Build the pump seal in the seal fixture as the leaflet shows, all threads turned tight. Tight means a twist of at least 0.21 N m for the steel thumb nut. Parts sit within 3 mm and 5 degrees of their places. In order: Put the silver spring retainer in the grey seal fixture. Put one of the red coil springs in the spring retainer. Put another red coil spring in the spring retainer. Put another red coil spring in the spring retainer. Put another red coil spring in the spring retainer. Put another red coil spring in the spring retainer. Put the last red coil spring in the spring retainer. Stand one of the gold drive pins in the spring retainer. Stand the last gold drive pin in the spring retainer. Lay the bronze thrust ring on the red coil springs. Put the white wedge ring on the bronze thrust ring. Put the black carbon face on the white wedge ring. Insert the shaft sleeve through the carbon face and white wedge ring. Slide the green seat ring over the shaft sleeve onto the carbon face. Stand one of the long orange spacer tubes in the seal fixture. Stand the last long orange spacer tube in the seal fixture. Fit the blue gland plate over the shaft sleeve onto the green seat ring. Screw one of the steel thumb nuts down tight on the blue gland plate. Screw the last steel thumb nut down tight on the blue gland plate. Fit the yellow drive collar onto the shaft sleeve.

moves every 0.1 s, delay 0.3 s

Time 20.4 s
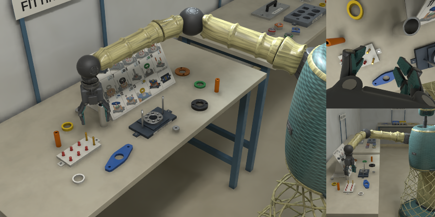C536 R434751583501600499596499527083e531679652

R484511494500493501500
R492509497501496501500
R497504499
hold
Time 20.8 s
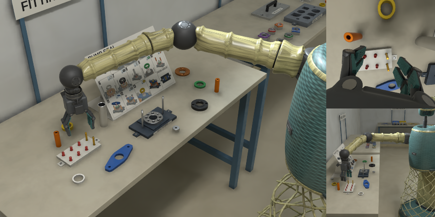C536 R419757576501600499587500549083e523687633

R500500500
hold
hold
hold
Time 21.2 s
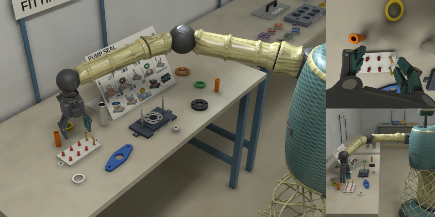C536 R417759575500600500586500551083e522688632

R501499501
hold
hold
hold
